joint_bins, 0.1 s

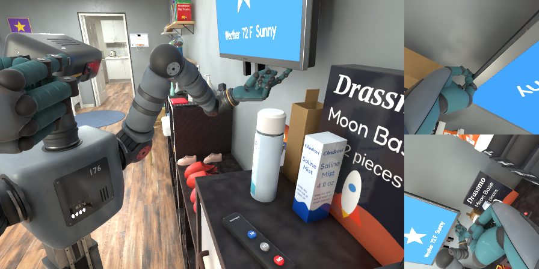R joints 82 48 -10 111 -65 67 -73, 305 -87 369, -31 94 14, 94 33 -13, 0, tips 21 44 80, 17 47 124, 6 44 74, -10 40 66, -22 39 59. L joints 154 3 112 125 153 100 -155, 366 463 319, 46 -10 88, -79 -50 36, 0, tips 33 -78 94, 29 -111 121, 5 -41 64, -10 -37 58, -22 -37 54. Torso joints 779. Camera 576 -220 392, -51 77 -39, 84 54 -1

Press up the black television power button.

128 128 128 128 128 128 128 0 128 128 128 128 128 128 128 128 128 128 128 128 128 128 128 127 129 129 129 129 130 127 0 128 128 128 128 128 128 128 128 128 128 128 128 128 128 128 128
